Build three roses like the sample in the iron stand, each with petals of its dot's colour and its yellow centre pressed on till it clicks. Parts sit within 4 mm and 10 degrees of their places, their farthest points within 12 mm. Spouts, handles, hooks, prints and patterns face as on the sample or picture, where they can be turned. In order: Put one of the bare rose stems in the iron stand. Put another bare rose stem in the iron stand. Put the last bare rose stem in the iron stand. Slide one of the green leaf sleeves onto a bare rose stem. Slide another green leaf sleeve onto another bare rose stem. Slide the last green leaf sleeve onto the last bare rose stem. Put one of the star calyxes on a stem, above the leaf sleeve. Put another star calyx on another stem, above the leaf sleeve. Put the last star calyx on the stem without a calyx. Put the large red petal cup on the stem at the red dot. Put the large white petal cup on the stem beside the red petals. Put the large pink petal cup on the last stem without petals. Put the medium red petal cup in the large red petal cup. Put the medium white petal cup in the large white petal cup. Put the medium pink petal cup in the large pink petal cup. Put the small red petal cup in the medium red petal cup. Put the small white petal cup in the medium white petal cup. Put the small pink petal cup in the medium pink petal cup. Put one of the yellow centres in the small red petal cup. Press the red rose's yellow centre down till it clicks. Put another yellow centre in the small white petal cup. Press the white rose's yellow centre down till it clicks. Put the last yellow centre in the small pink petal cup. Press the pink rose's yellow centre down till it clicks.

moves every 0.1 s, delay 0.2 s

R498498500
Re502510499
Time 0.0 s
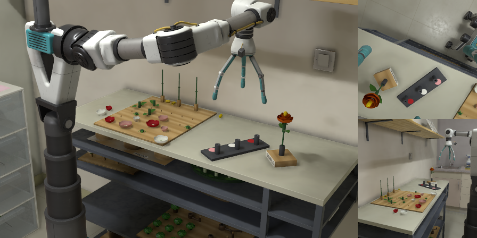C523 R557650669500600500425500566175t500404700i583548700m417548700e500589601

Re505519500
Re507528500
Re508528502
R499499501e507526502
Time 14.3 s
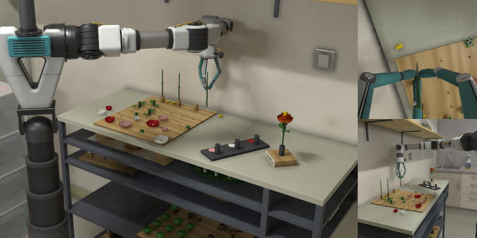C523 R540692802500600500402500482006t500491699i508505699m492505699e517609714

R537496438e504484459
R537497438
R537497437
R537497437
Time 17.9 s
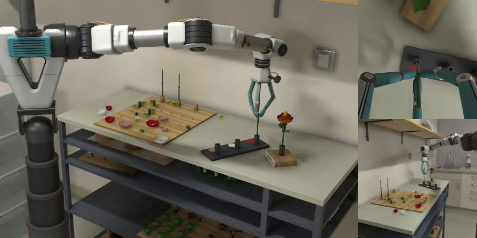C523 R584695730500600500402500482006t500491699i508505699m492505699e516599674

R499518500
R499517500
R498513500
R498508500
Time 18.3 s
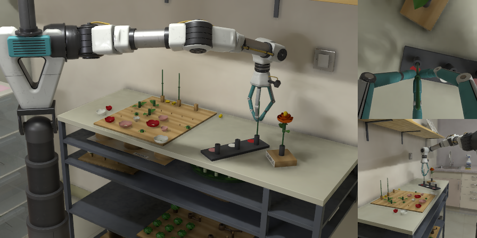C523 R585700730500600500402500482006t500491699i508505699m492505699e517601675

hold
hold
hold
hold
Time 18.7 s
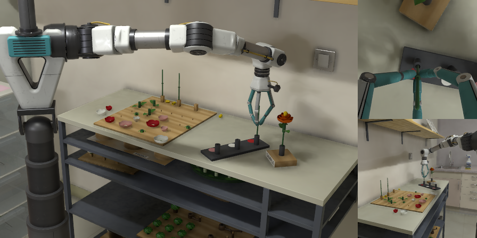C523 R585703731500600500402500482006t500491699i508505699m492505699e517602676

Rt500499500m500500501
Rt500496501i503501501m497502501
Rt500493501i506503501m494503501
Rt500494500m494504500
Rt500496500i504502500
hold
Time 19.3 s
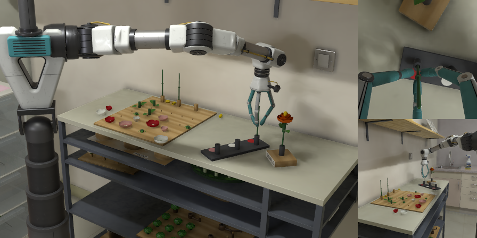C523 R585703731500600500402500482019t500484699i514508700m486508699e517602676

hold
hold
hold
hold
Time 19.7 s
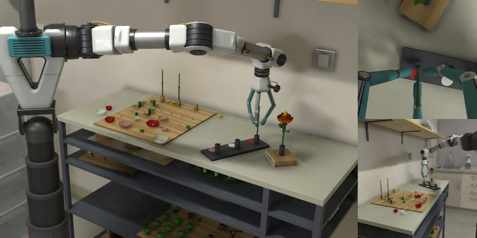C523 R585703731500600500402500482021t500483700i515508699m485509699e517602676

hold
hold
hold
hold
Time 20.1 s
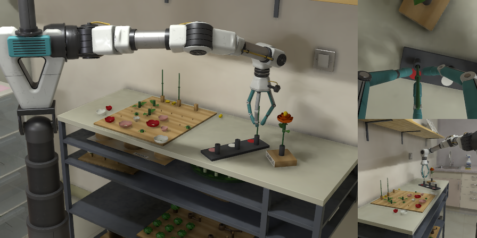C523 R585703731500600500402500482021t500483700i515508699m485509699e517602676

hold
R498490500t500499500i501501500m499500500
R498479500
R498464500
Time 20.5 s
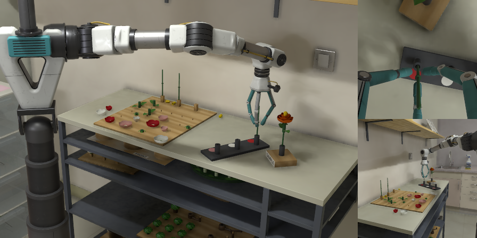C523 R585703731500600500402500482022t500482700i515508699m485509699e517602676

R498454500
R497451500
R497451500e499490502
R495450504
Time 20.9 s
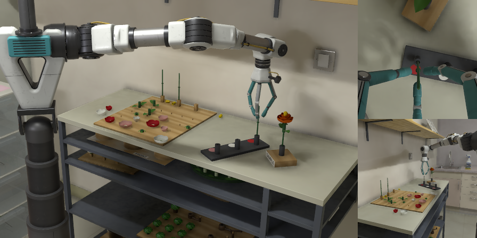C523 R585690731500600500402500482023t500482700i516509699m484509699e516596674

R491450509
R484457519
R476469530
R468484542
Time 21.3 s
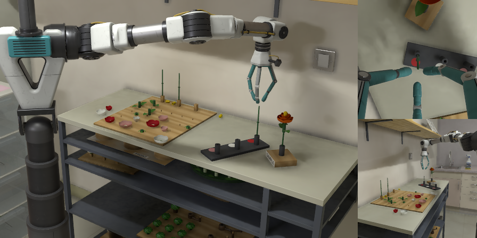C523 R582673734500600500402500482023t500482700i516509699m484509699e515590673

R462495550
R458502555e506506525
R457503557e506509527
R457504557e507512531
